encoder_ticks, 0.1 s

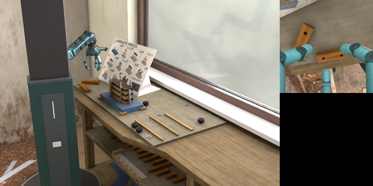R joints 57 8 108 18 -80 154, 324 -311 159, -1 0 -100, -89 46 1, 60, tips 0 -38 152, 33 19 152, -33 19 153. Torso joints 788. Base. Camera -2057 69 926, 89 -26 -37, -28 -96 0
2691,2139,3273,2253,1137,3796,60,0,-38,152,33,19,152,-33,19,153,788,0,0,2048

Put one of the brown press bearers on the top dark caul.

2613,2155,3178,2214,1237,3845,60,0,-38,152,33,19,152,-33,19,153,788,0,0,2048
